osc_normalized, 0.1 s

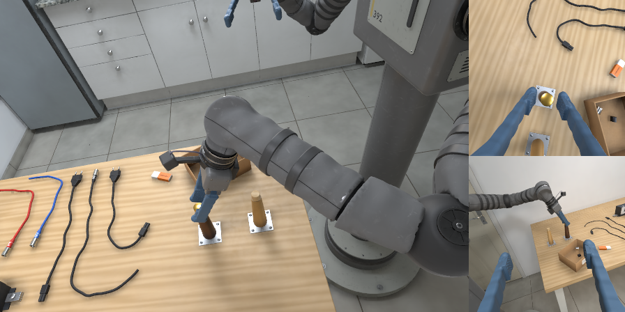R 356 -239 313, 32 91 -25, 94 -34 -4, 124. L 627 180 128, 43 -4 -90, -10 -100 0, 36. Camera 562 579 699, -6 -67 -74, -96 25 -15

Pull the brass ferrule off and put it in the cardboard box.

[0.000, 0.000, 0.000, 0.000, 0.000, 0.000, -1.00, 0.000, 0.000, 0.000, 0.000, 0.000, 0.000, 0.99]
